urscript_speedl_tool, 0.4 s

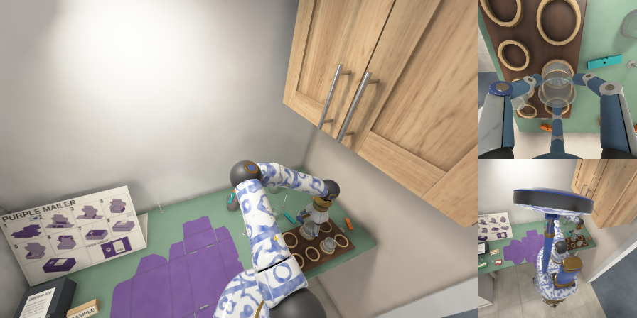R 324 745 419, 0 100 0, 14 0 99, 56, tips 0 -36 146, 31 18 147, -31 18 146. Base. Head -14 40. Camera 1606, 0 64 77, 100 0 0

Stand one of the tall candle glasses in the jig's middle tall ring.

speedl(in_tool([0.003, 0.007, -0.047, 0.00, 0.00, 0.02]), a=5)
rq_move(126)
set_thumb([0.000, -0.022, 0.000])
set_index([0.016, 0.010, 0.000])
set_middle([-0.016, 0.010, 0.000])
set_base([0.000, 0.000, 0.000])
set_head([0.00, 0.00])
